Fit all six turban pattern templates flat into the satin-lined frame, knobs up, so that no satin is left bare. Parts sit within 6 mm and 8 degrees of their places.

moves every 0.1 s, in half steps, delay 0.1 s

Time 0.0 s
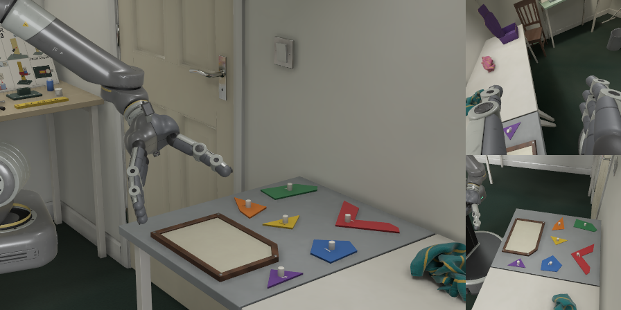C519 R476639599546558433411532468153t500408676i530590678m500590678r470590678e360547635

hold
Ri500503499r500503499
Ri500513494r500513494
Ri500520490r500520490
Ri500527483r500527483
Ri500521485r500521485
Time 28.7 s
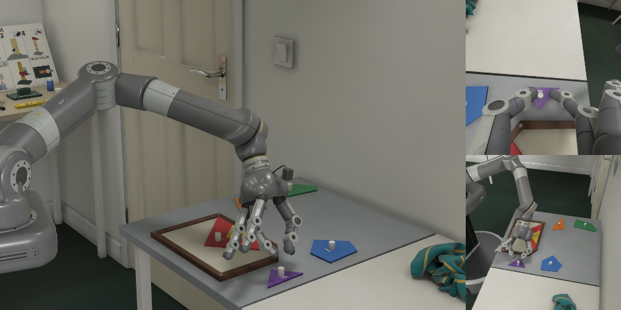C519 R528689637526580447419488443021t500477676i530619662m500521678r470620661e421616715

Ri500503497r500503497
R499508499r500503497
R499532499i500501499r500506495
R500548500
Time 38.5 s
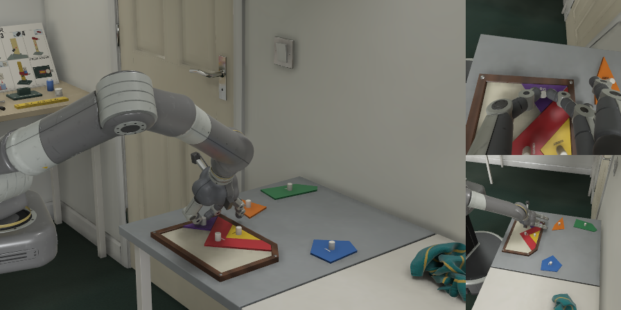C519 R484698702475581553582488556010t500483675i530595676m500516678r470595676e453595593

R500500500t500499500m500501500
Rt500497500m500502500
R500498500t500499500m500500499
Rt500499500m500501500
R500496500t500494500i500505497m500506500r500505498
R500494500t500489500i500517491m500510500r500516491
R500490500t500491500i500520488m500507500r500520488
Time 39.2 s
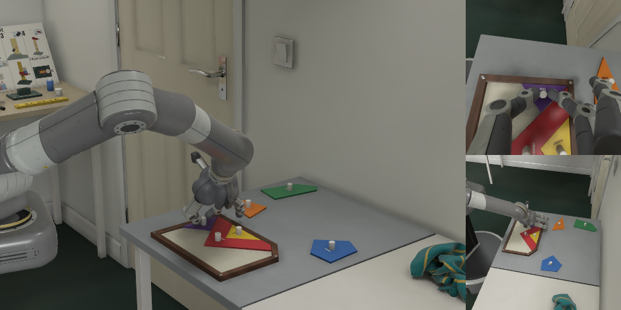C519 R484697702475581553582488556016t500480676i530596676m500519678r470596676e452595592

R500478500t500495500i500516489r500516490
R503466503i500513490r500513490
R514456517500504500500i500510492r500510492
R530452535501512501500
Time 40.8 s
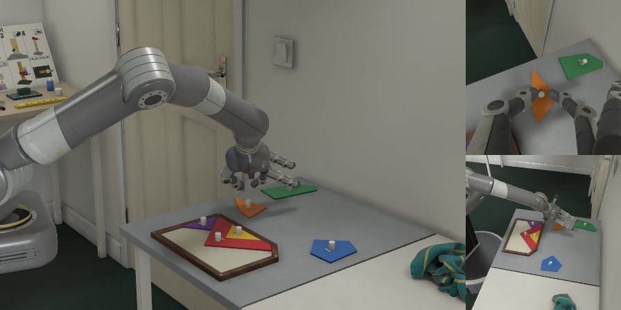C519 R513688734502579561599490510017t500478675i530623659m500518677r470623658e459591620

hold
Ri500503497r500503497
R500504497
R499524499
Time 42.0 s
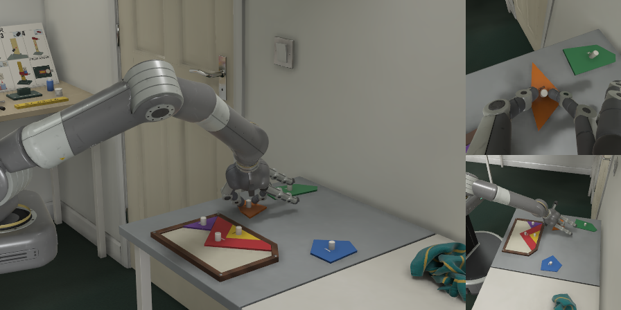C519 R513700734503579561599489510017t500479676i530622660m500519678r470622660e462596621

Rt500505500m500501500
Rt500505500
Rt500503499m500493498
Rt500510496i500500499m500479492r500500499
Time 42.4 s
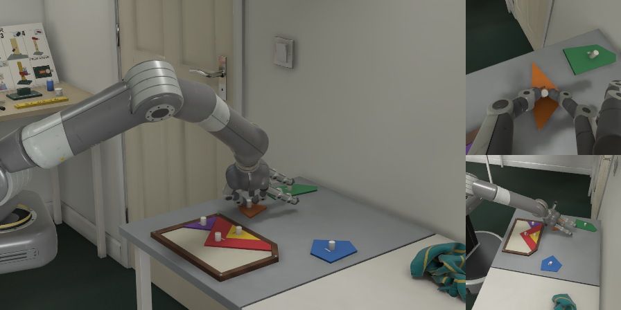C519 R513700734503579561599489510013t500484676i530621660m500520678r470621660e463596621

Rt500517491i500496503m500468484r500496503
R500498500t500520490i500493505m500466483r500494505
R500480500t500521490i500494504m500466483r500494504
R499458499500502500500t500515493i500496503m500473488r500495503
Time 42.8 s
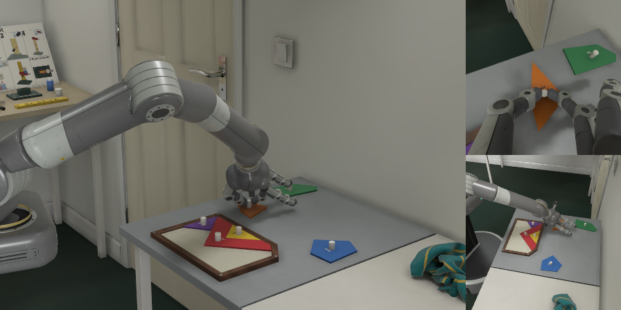C519 R513700734503579561599489510008t500486675i530613667m500517678r470614666e462596621

R495438488500508500500t500510496i500498501m500482493r500495504
R490430477500516500500t500508497m500484494r500492505
R486446467500526500500t500510496m500482493
R483472461500534500500i500497502r500496502
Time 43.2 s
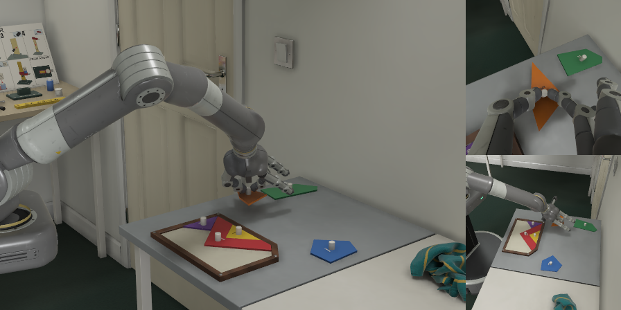C519 R512688732507579561599489503009t500485675i530606671m500517678r470607670e456587619

R482490460500536500500t500512495i500495503m500479491r500497501
R482496460500536500500t500515493i500496502m500475489r500497501
R482498460500536500500t500517492i500499500m500472487r500496502
R480500461500536500500t500519491i500499500m500469485r500495502
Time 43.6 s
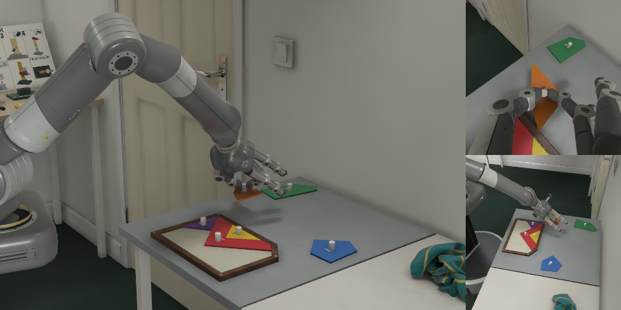C519 R509684723523579557596489476009t500485675i530602673m500517678r470601673e443572620

R480500461497536500500t500521490i500497501m500466483r500495502
R482500460497536500500i500496502
R483500461500536500500i500495502m500467483r500498501
R483500461500534500500i500495502
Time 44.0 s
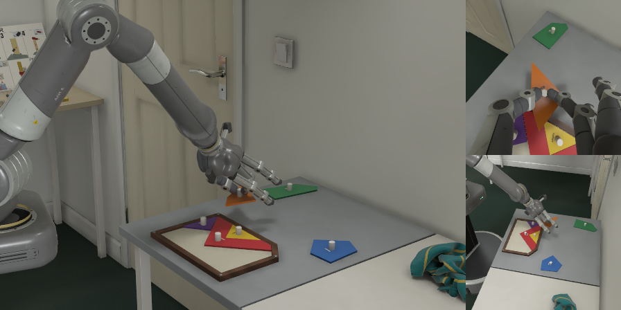C519 R505684714538579548586489451008t500485675i530600674m500517678r470596676e429561629

R484498465497530500500
R486498470497528500500
R488500473499526499500
R490500474500524500500
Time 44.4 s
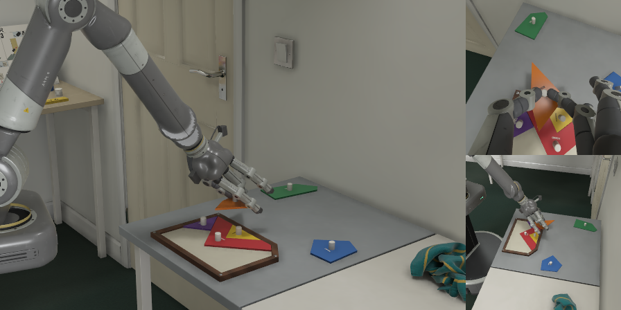C519 R502684706548579538572489431008t500485675i530595676m500517678r470595676e417554640

R488500476499522501500
R488500476497522500500e465492538
R490498477499522499500e466494534
R491502473499524501500e468498536
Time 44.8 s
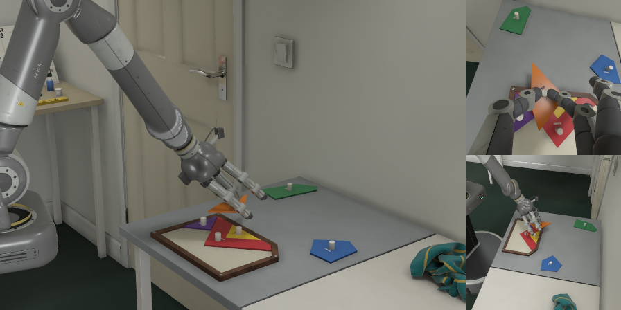C519 R500684700554579529559489420008t500485675i530595676m500517678r470595676e409552648

R490502477499522501500t500519491m500470485
R491502478499522499500t500521490m500467483
R490502474499524499500e472500532
R488502473500524500500e475500526
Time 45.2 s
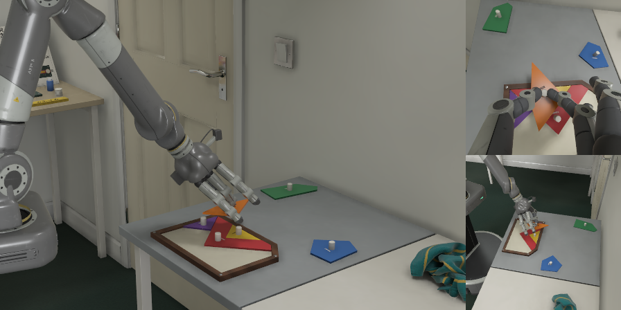C519 R498684694558579519544489411008t500485675i530595676m500517678r470595676e402552655

R490500471500526500500e475500526
R488500470499528499500e475502526
R486502467497530500500e479502519
R486504464499534501500
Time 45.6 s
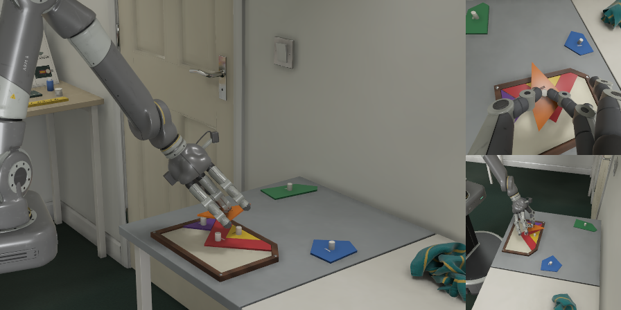C519 R496683688561579507526489404008t500485675i530595676m500517678r470595676e396551660

R486502461500536500500
R483502461500538500500
R482502460500538500500
R482502457500536500500
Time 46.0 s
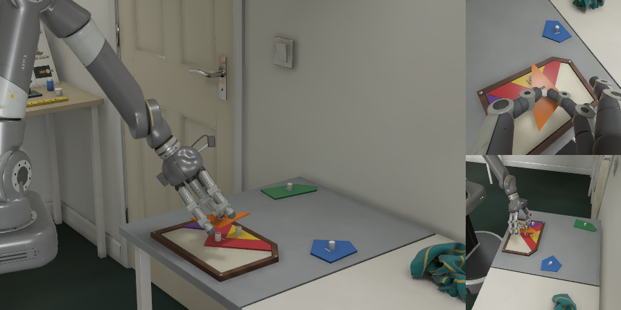C519 R492684679560579491500489401008t500485675i530595676m500517678r470595676e394551661

R483506453499532501500
R482514448499522501500
R482522451500510500500
R487526468500504500500t500518492i500499501m500471486
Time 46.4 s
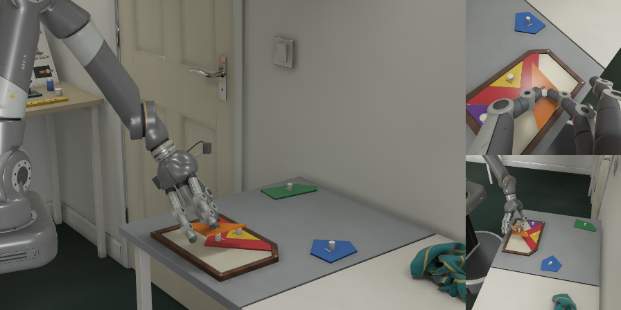C519 R488685668556579477477488403008t500485675i530595676m500517678r470594676e394551661

R495526486t500513494i500497501m500479491r500498501
R500516497t500509496m500485494
R500504500i500499500
Rr500500499
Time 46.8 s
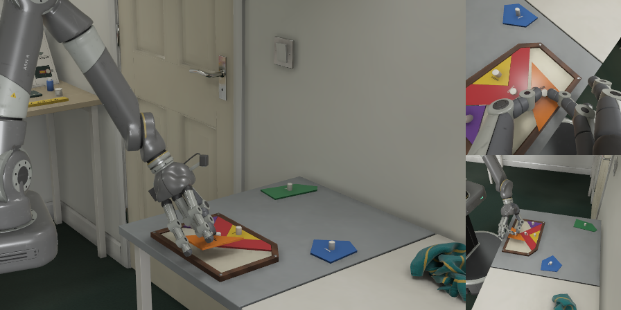C519 R487690664556579476476488404009t500485675i530592677m500517678r470593677e395553665

Ri500502499r500501499
hold
hold
R500508503
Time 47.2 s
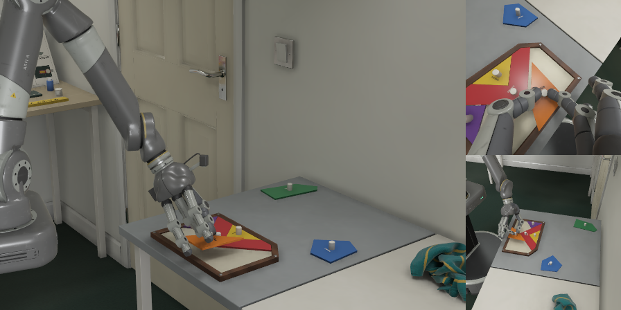C519 R487690664556579476476488404009t500485675i530594676m500517678r470593676e395553665

R501520510499500499500
R501526510500502497500
R500526506
R500520500500500500500
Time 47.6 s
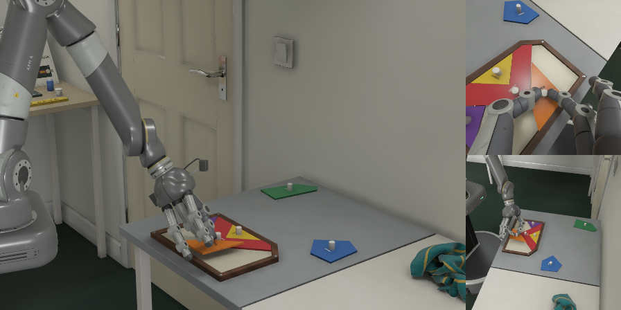C519 R487695666557579476475489404009t500485675i530594676m500517678r470594676e396556671

R500514500
R497508500
R493504501
R491504503
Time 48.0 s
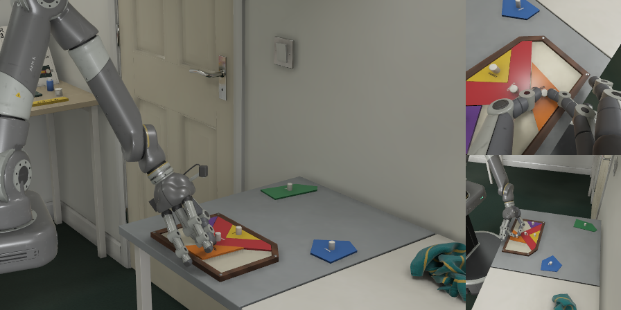C519 R486697666557579476475488404009t500485675i530594676m500517678r470594676e397558675

R497504503
hold
Rt500510496m500482493r500501500
Rt500513495m500479491
Rt500515493m500476489
Rt500516493m500474488
Rt500508497m500487495
R500500500t500499500m500500501
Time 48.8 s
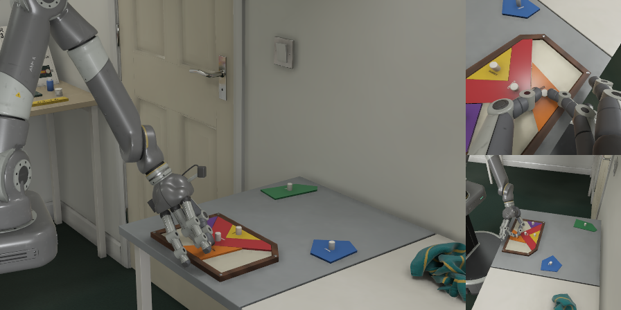C519 R486698666557579476475489404010t500485675i530594676m500517678r470595676e397558676

Rt500498500m500502500
R500498500t500500499m500499500
Rt500499500m500500499
R501496499t500496500i500502499m500502499r500502499
R501494499t500488500i500513493m500510499r500514493
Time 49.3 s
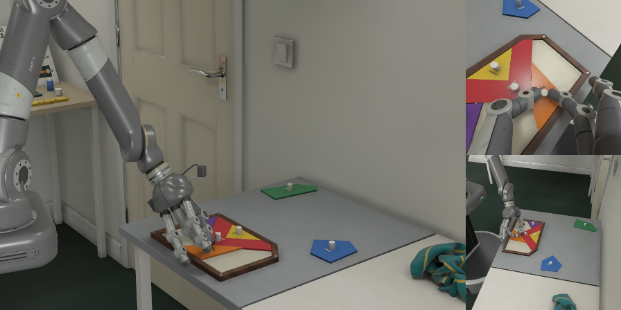C519 R486698666557579476475488404014t500483675i530594676m500519678r470595676e397558675

R500492500t500488500i500517491m500509500r500517491
R500482500t500492500i500521488m500505500r500516490
R500466500i500514491r500515489
R511454517i500512491m500499500r500513490
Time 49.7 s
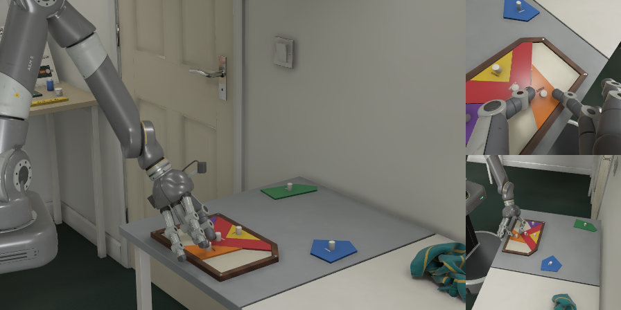C519 R486694666557579476475488404032t500472675i530615665m500527678r470612666e396556672

R525450545500496500500
R540464569500492500500i500505496r500505496
R549484585500486500500i500502498
R555498594499484499500t500504500m500496500
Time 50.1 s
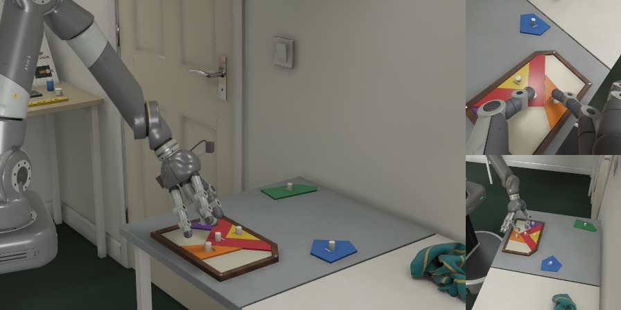C519 R492685677558579478479489403032t500471675i530624658m500526678r470624657e396553666

R556500595500482497500
R555500594501480499500m500496500e525526539
R556500595501480499500t500500501m500499500
R556500595501480499500t500504499i500501499m500492498r500498502
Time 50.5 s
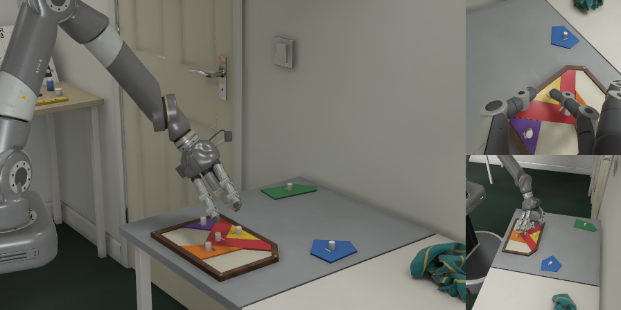C519 R504685699561578486493488401025t500475675i530622659m500522678r470625657e402559675

R555500594501480499500t500502500i500503497m500499500r500500499
R555498594501478499500t500505499i500502498m500494499r500499501
R556498595501478499500t500499500i500503497m500502501r500501499
R557498594501480499500t500500501i500505496r500504496
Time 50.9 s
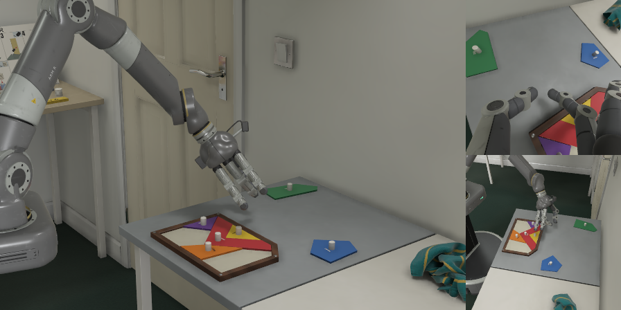C519 R516685720562578495508488401017t500478675i530621660m500518677r470622660e411565681

R556500593501480499500t500499501r500503497
R557500594503480497500i500503497r500503497e546542523
R557500594503480497500e547548522
R555500594501480499500r500504496e552552517
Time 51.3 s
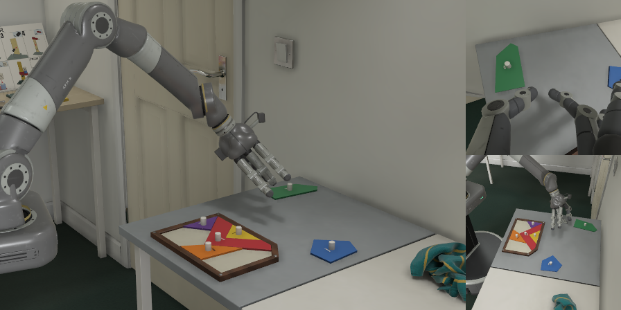C519 R528686742562578504522488403021t500477676i530625657m500520678r470622659e422574685

R555500591501482499500e555556512
R549502582503484497500e558558506
R543508569503490497500e549558509
R532512549501494499500
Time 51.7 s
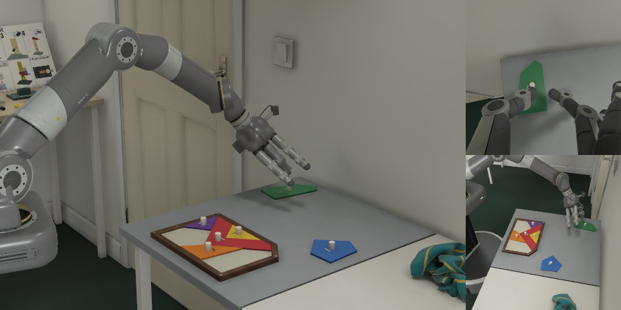C519 R539686761562578512533488406021t500476676i530625657m500520678r470622659e434587688

R520516533
R511512517
hold
R500500500
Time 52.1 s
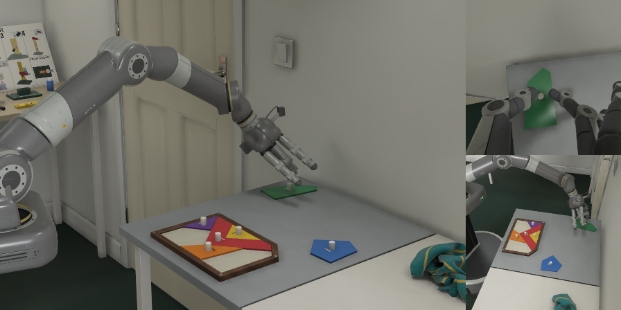C519 R543689767561578513535488407021t500476676i530625657m500520678r470622659e440596691

hold
hold
R500514500
R497538500
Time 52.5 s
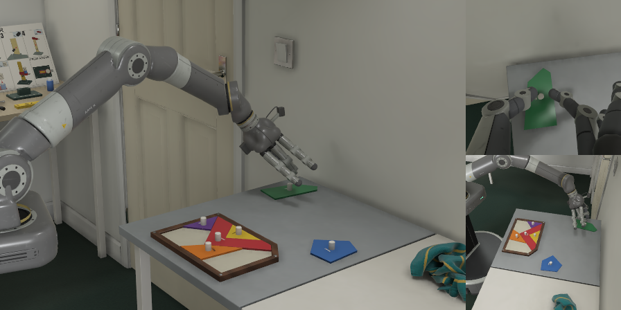C519 R543689767562577514535489407021t500476676i530625657m500520678r470622659e439596691

R497550500
R499542499
R500528497
R501514499t500501500r500503498
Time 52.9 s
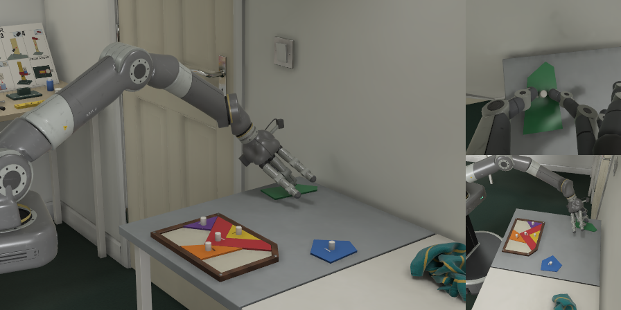C519 R542699767562578513535489407021t500476676i530625657m500520678r470622659e440600693

R500506500t500505500m500496500
R500504500t500505500
Rt500505500m500496500
Rt500505500m500501500
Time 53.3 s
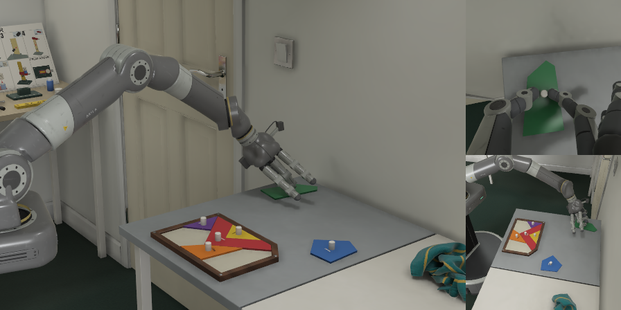C519 R543700767562577514535489407015t500480676i530625657m500518678r470624657e440600693

Rt500505500
Rt500501500m500498500
Rt500508496i500496503m500483494r500496503
R500504497t500515492i500493506m500471487r500493506
Rt500518491i500492506m500469485r500492506
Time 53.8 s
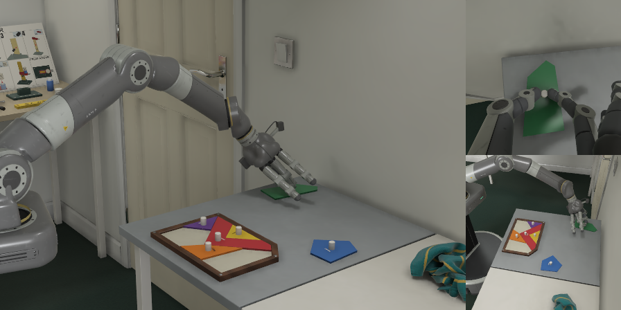C519 R543700767562577514535489407010t500484675i530622659m500517678r470622659e440601693

R500488500t500520490i500492506m500467483r500492506
R500466500i500492506m500468483r500492506
R496440490t500517492i500492505m500472486r500492505
R488422473t500512495i500492505m500480491r500492505e478438471
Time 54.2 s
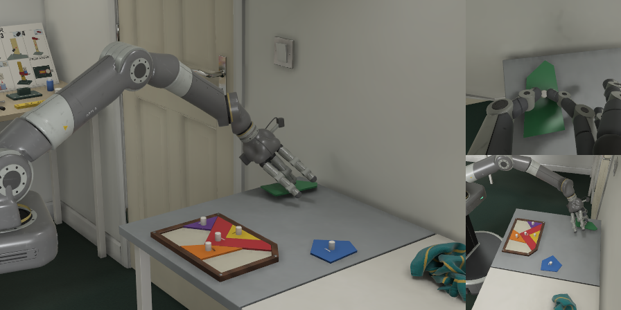C519 R542695767562577514535489407008t500485675i530612666m500516677r470612666e440599692

R479434445500498500500i500492505m500479491r500492505
R470462418500496500500t500514494i500492505m500475489r500492505
R465488401t500517492i500492505m500472486r500492504
R464496397500498500500t500519491i500491504m500469484r500491504
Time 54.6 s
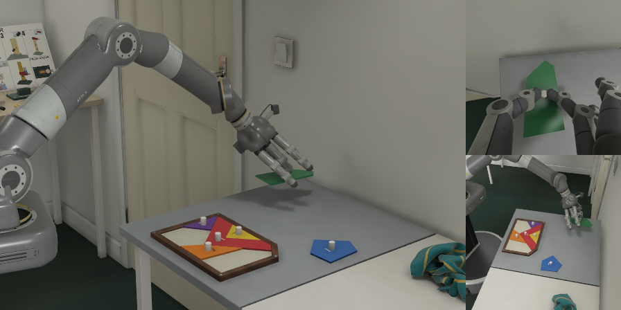C519 R538684753562577515536489408009t500484675i530603672m500516677r470602672e435583684

R463500398499496501500t500520490m500468483
R464500397499496501500i500496502r500496502
R464500397499496501500
R461500400499496501500e454458471
